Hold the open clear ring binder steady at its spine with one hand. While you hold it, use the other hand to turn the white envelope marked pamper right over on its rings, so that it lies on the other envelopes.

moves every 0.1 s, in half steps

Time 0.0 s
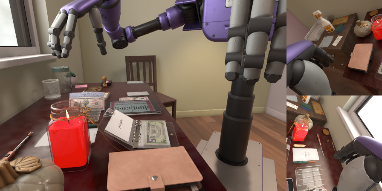C516 R438507431500600501444500417168t526482716i537682718m507683719r478684713l451681680e457488570 L553512345500600500556500583168t526519716i537318718m507317719r478316713l451319680e685465333

R502498503 L501498502
Rt512507502i500506498m500502500
Rt564546501i503526488m500516498r499507498l499501499 L502498503
R501498502t599598476i506549471m500540492r498521493l495508495
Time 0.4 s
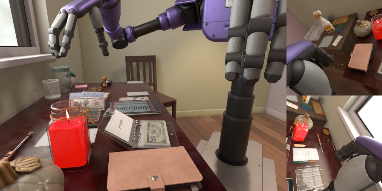C516 R438507431500600500444500417160t575511719i539698712m507696718r477689711l451679681e457488570 L553512345500600500556500583168t526519716i537318718m507317719r478316713l451319680e685465333

Rt582638440i509557458m501559479r494551475l489518487
Rt510642420i506539468m501560465r493549471l483532473
Rt465598441m501530478r494538471l485528474
Rt469542475i501508491m500516485r497516486l491513487
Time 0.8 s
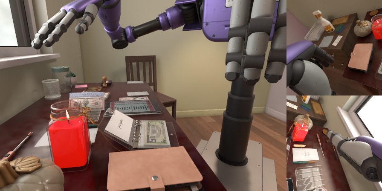C516 R438507431500600500444500417050t608675633i545743679m508760687r470748677l433711656e457488570 L553512345500600500556500583168t526519716i537318718m507317719r478316713l451319680e685465333

Rt486509497i502506493m500502498l496504495
Rt495492513i503492507m500450531r501478518l499499500
Rt486479524i504470523m500352525r506394537l505452527
Rt473470527i505467524m501320449r512329485l521380514
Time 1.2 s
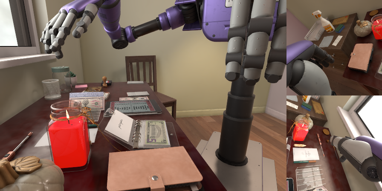C516 R438507431500600501444501417000t592662654i549717701m508643717r473668712l436675678e457488569 L553512345500600500556500583168t526519716i537318718m507317719r478316713l451319680e685465333

Rt461474517i502468517m502381399r511358409l528365452
Rt472485507i501484506r507439397l517420414
Rt488491501i500491502l510481440
Rt499495499i500498500m500501489l504501482
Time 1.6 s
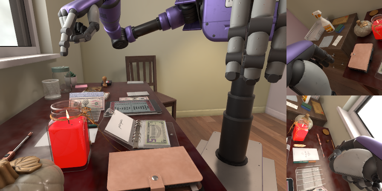C516 R438507431500600501444501417000t559642664i550693712m509568620r483565604l460563601e457488569 L553512345500600500556500583168t526519716i537318718m507317719r478316713l451319680e685465333

Rt500494501m500502491r500501497l502502493
Rt498496501m500502494l501501497 Li499500500m500503500
Rl500501497 Li497500500m500534497r500518502l500504502
Rl500501498 Li493500500m501575473r501572489l503539511
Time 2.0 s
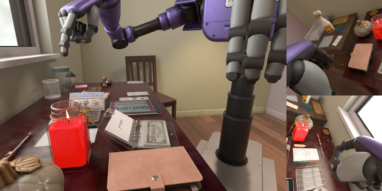C516 R438507431500600501444500417000t557637665i550693712m509570612r483566603l462565597e457488570 L553512345500600500556500583162t526519716i534318718m507344717r478332714l451324683e685465333

Li492500499m503591434r503601448l510593492
Li494500499m503562428r504581408l512602442
Lm503524453r504534429l508560422
Lm501505482l502513443
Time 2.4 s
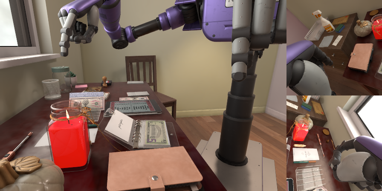C516 R438507431500600501444501417000t557636665i550693712m509570612r483566603l461566595e457488570 L553512345500600500555500583119t526519716i527324719m511424639r483431624l463435619e685465333

Lm500501490l501499481
Lt500499500i499500500m500500492r500499492l501498491
R505500504 L498498504500502500500t500491501i499509500
R510502503 L493498507498504501500t500484501i500511500r500499495
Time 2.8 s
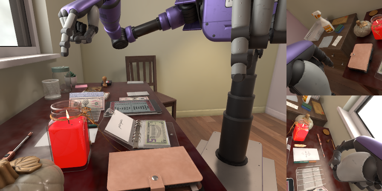C516 R438507431500600501444501417000t557636665i550693712m509570612r483566603l461566595e457488570 L553512346500600500556500583108t527512717i526331720m511424630r483430616l463432604e685465333

R518506504 L487498512500508503500t500485501i500509499
R526512506498498501500 L477498519500514503500t500487500i500510499
R536518506 L467498526498520504500t500487500i500512500
R545522507498498501500 L459498532499524506500t500487500i500513500
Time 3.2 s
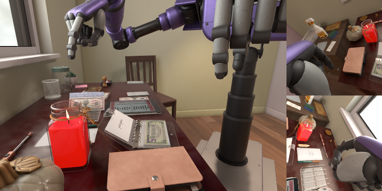C516 R445511432499600499445499417000t557636665i550693712m509570612r483566603l461566595e458489572 L547512350499600499566501575082t527493718i526346719m511424630r483430616l463432604e683465333

R550526508498496501500 L453500534497528507500t500488500i500511500
R555530507 L450502536499530508500t500491500i500505500e487516507
R559534507499496498500 L446504539500532510500t500496500i500503500e486516508
R559538507499496498500 L442506539498532511500t500501500e489524508
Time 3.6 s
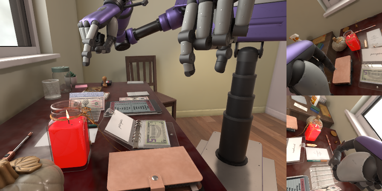C516 R455517432498600498447497415000t557636665i550693712m509570612r483566603l461566595e460492576 L536514356496600499580503560068t527483718i526354719m511424630r483430616l463432604e679466335

R557538508499496498500 L443510541498532511500t500497500i500507500m500500498r500499498l500500499e487530509
R557538508499496498500 L445512540499532513500t499500500i500501500m500500501r500499500l500500501e490534510
R557540508500496497500 L445514537499532513500t500498500m500500501l500500501e488534511
R556542506499496498500 L445516540499532513500i500497500r500500501e485534513
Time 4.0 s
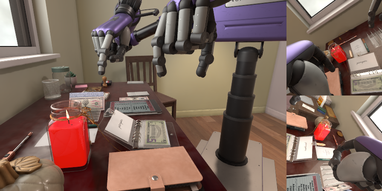C516 R469527434497600496449495414000t557636665i550693712m509570612r483566603l461566595e462496580 L522517365492600500594508534066t526482718i526356719m511424630r483429616l463432605e675469337

R554544506499496498500 L446520539499532513500
R552544507500496500500 L446522539499532513500
R552546507500494500500 L449524535499532513500
R552548507 L450528533499532513500
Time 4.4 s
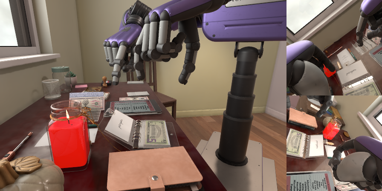C516 R480537434496600495452494413000t557636665i550693712m509570612r483566603l461566595e465501582 L510523373488599501599512508066t527481718i526355719m511424630r483429616l463432605e669473340

R549548507499496498500 L450532533502532513500
R546550506499496498500 L453536531501530512500
R542550507499496498500 L458538528499528513500
R539548506497496500500 L464540526499526513500e478538524
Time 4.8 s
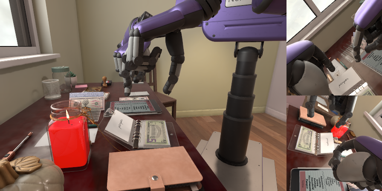C516 R489547435497600494453493412000t557636665i550693712m509570612r483566603l461566595e469507584 L500530379484599504598516486066t527481718i526355719m511424630r483429616l463432605e662478345

R534542505 L470538524500522510500
R529538506500498500500 L474534516500520510500
R525534504500498500500 L481532514501518509500
R520528503 L488530511500514507500
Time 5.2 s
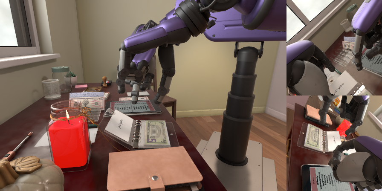C516 R495556436496600493455491411000t557636665i550693712m509570612r483566603l461566595e473512586 L494538383481598507593520469066t527481718i526355719m511424630r483429616l463432605e658483350

R514520502500498500500 L491520509499508506500
R510510503 L496510508500504503500
R505504504 L498504504500502503500
hold
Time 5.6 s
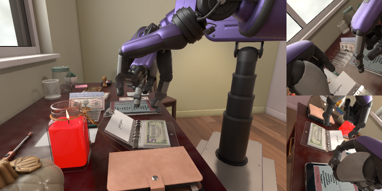C516 R498559436496600493456491411000t557636665i550693712m509570612r483566603l461566595e474513586 L492542384479597508591522464066t527481718i526355719m511424630r483429616l463432605e656486351

hold
hold
hold
hold
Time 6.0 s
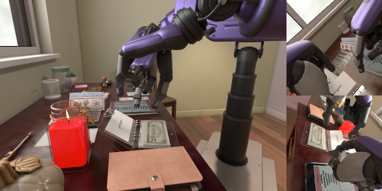C516 R498559436496600493456492411000t557636665i550693712m509570612r483566603l461566595e474513586 L492542384479597508591523464066t527481718i526355719m511424630r483429616l463432605e657486351

hold
L505496504
hold
hold
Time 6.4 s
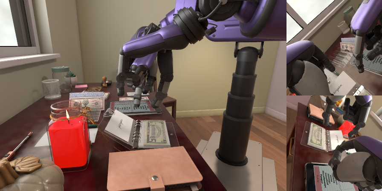C516 R498559436496600493456492411000t557636665i550693712m509570612r483566603l461566595e474513586 L493542384478597508591523464066t527481718i526355719m511424630r483429616l463432605e657486351

hold
R500504497497498500500 L497500502t500495500i500505500
R501512494496494501500 L492502503t500488500i500512500
R499524488494492502500 L486506505501500502500t500488500i500512500
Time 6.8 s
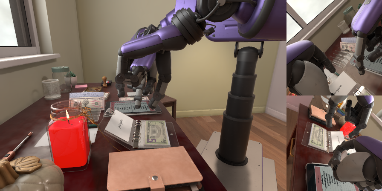C516 R498561434496599491459490410000t557636665i550693712m509570612r483566603l461566595e474513587 L491542384479597508591523464053t527473718i526364719m511424630r483429616l463432605e656487352

R498532484491490501500 L479512505502498503500t500490497i500512493
R499536481490490500500 L475516503501498504500t500491490i501512484
R497532482490490500500 L475518506501498504500t500492488i502512481
R498530487491490501500 L475520506502498506500t500497493i501503491
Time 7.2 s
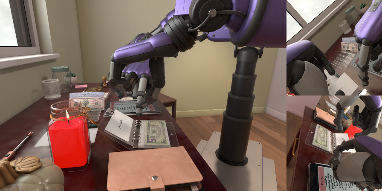C516 R497568430496599486466486407000t557636665i550693712m509570612r483566603l461566595e476514590 L485546385477597510590525465032t527460707i528381701m511424630r483429616l463432605e652489355

R495524489491492501500 L476522505500498507500t499500500i501503495
R497518492493496500500 L479524505500498507500t501497497
R498512497494498499500 L479524505500498507500t502494489
R502508499 L484524504e482518526
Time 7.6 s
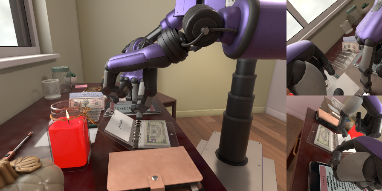C516 R496572428497598483470482406000t557636665i550693712m509570612r483566603l461566595e477514592 L480552386473596511590529466026t528456699i529383698m511424630r483429616l463432605e649493360

R502506499 L486522505499498506500t501497494e483506517
R502506503498500501500 L490518503499498506500t500499502i500501499e487502512
R502508506 L494516502501498504500t499498504i500504499m500500497r500500497l501499497e487504512
R501508504 L498510501t500498499i499500500m500500499r500500499l501500500e488502511
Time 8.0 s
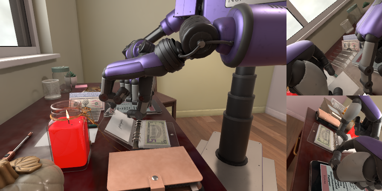C516 R496574428496598481470481407000t557636665i550694712m509570612r483566603l461566595e477515593 L477557386471595512589531467024t528454699i529385697m511424628r483429614l463431603e648493360

R501508504i500498501 L501504502500498503500t500498498i500502500l501500500e488500511
Lt501500497i500498500m500500502r500500501l500500501e488502511
L501498502
Ri500497501
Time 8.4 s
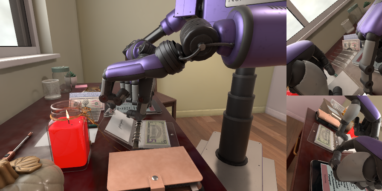C516 R496574428496598480470480407000t557636665i550694712m509570612r483566603l461566595e478514594 L477557386470595511589532467024t529453696i529383697m511424630r483429615l463431604e648491360

hold
Ri500496502
hold
hold
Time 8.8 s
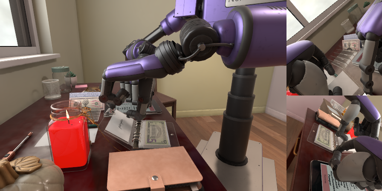C516 R496574428496598480470480407000t557636665i551693712m509570612r483566603l461566595e478514594 L477557386470595511589532467024t529453696i529382697m511424630r483429615l463431604e648491360

Ri500496501
hold
hold
hold
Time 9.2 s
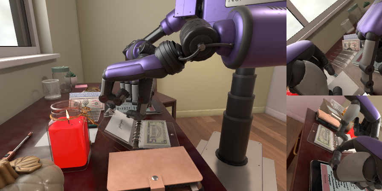C516 R496574428496598480470480407000t557636665i551691713m509570612r483566603l461566595e478514594 L477557386470595511589532467024t529453696i529382697m511424630r483429615l463431604e648491360

Ri499497501
Ri499498501
L501502502
L497510500e477502519
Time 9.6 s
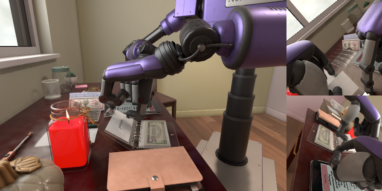C516 R496574428496598480470480407000t557636665i550692713m509570612r483566603l461566595e478514594 L477558386470595511589532467024t529453696i529382697m511424630r483429615l463431604e648492360

L496516501499500498500e475498520
L496512501e477500519
L502508503e483502514
Ri500498500 L508504501e493502507
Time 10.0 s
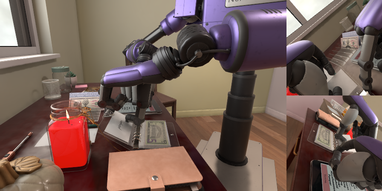C516 R496574428496598480470480407000t557636665i550692713m509570612r483566603l461566595e478515594 L476561386471595511589531467024t529453696i529382697m511424630r483429615l463431604e646489360

L513502501e495506506
Ri500499500 L513500501e494510509
L508494501
L507490503
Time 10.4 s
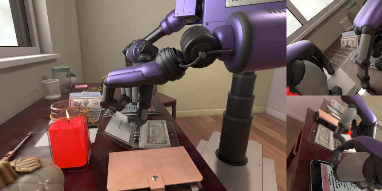C516 R496574428496598480470480407000t557636665i550692712m509570612r483566603l461566595e478514594 L478561385470595511589531467025t529453696i529382698m511424630r483429615l463431604e648488358

Ri500499501 L508486501i500501500
L511484502
L514480502i500502500
Ri500498501 L516478501
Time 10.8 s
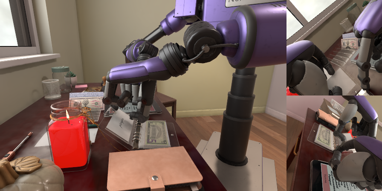C516 R496574428496598480470480407000t557636665i551692712m509570612r483566603l461566595e478514594 L480558385470595511589532467025t529454696i529382698m511424630r483429615l463431604e650486356

L517478500i500502500
L523476501
L526476501
L529478499501502502500i500503499
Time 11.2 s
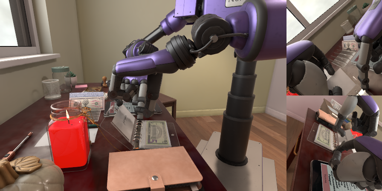C516 R496574428496598480470480407000t557636665i551692713m509570612r483566603l461566595e478514594 L484553385470595510589532468025t529454696i529382698m511424630r483429615l463431604e654484352

Ri499498501 L532482499502504503500e520516493
L535486497504506505500e523522494
L538490498505508506500
Ri498498500 L538494498506510508500i500503499e532548499
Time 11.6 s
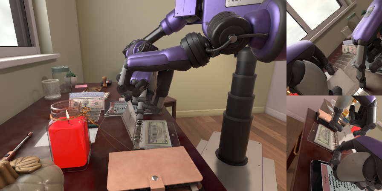C516 R496574428496598480470480407000t557636665i551692713m509570612r483566603l461566595e478514594 L491550385464592513585539465024t529454696i529382698m511424630r483429615l463431604e663485347

Ri498498500 L536502496508510511500i500503499e531560505
L535506494509512513500
L535510494511514515500
L533512494513514515500
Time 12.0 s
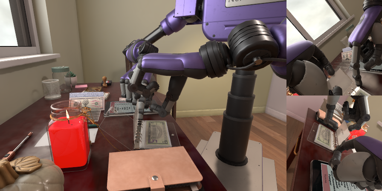C516 R496574428496598480470480407000t557636665i550692712m509570612r483566603l461566595e478514594 L497549384456587521578549460024t529454696i529383697m511424630r483429615l463431604e674498347

R500502503 L528516495513514515500
L524516495513514515500
L521514495513512515500
Ri499498501 L519512496513512515500
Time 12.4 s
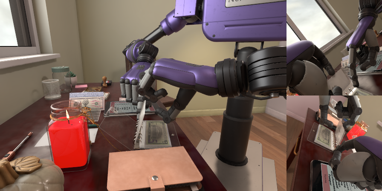C516 R496574428496598480470480407000t557636665i550692712m509570612r483566603l461566595e478514594 L503551383446577534564564458023t529454696i529384697m511424630r483429615l463431604e680516354

L518510497512510513500
L514508499510508510500i500500501
L508504501506506505500i500499500
Li500499500
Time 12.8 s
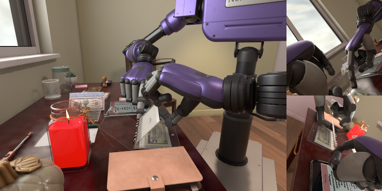C516 R496574428496598480470480407000t557636665i550692712m509570612r483566603l461566595e478514594 L505552383442570541556571458024t529454696i529384698m511424630r483429615l463431604e680524361

L500500503
hold
Ri500498501
L504500502
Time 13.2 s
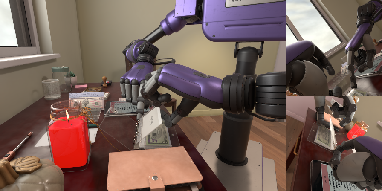C516 R496574428496598480470480407000t557636665i550692712m509570612r483566603l461566595e478514594 L505552383443571542557571458024t529454696i529383698m511424630r483429615l463431604e679524361

L505504504498500497500
L507510503495500494500e485484493
L508514501494500492500e486480491
L513520501493500490500
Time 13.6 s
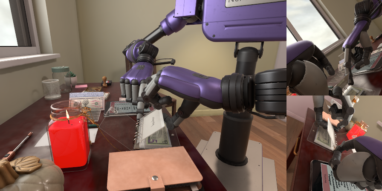C516 R496574428496598480470480407000t557636665i550692712m509570612r483566603l461566595e478515594 L507555383447575539560566456024t529454696i529383698m511424630r483429615l463431604e680521358

L514522502492500489500
L512522503492500489500
Ri500498501 L508522504490500490500
L508520501491500491500
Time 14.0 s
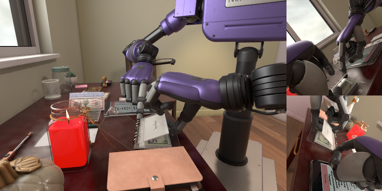C516 R496574428496598480470480407000t557636665i550692713m509570612r483566603l461566595e478515594 L509561384453581535566558452024t529454696i529383698m511424630r483429615l463431604e681518355

L512516503494500492500
L516512501495500494500
L518504502
L519500499
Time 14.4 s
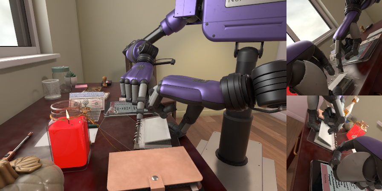C516 R496574428496598480470480407000t557636665i551692713m509570612r483566603l461566595e478515594 L513564383456584532568554451024t529454696i529383698m511424630r483429615l463431604e683516353

L520498500
L518496502
L516496501e494498502
L512498499
